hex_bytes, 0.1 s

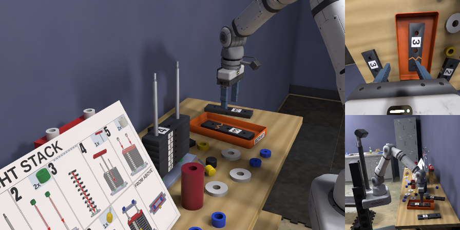R 193 462 1215, 0 100 0, -55 0 -83, 68. Camera 1378, 0 39 92, 100 0 0

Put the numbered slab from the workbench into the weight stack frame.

79A6EA80E7FB801791619
